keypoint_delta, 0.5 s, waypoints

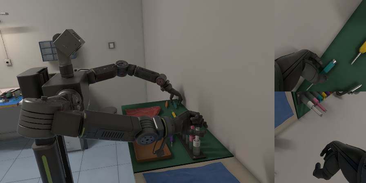R 202 322 530, 91 4 -42, 42 -2 91, 13, tips 14 22 91, 14 57 92, 6 37 63, -8 34 55, -18 33 50. L 239 538 1259, 0 100 0, -99 0 14, 30, tips 13 -18 105, 18 -61 105, 3 -60 105, -10 -61 102, -23 -63 92. Base. Camera 564, -2 32 95, 100 7 0

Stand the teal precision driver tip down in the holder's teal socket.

R500500500502500503498500495t500500500i500500500m500500500r500500500l500500500 L494491454513489569504489571t500500500i500500500m500500500r499501501l500501500
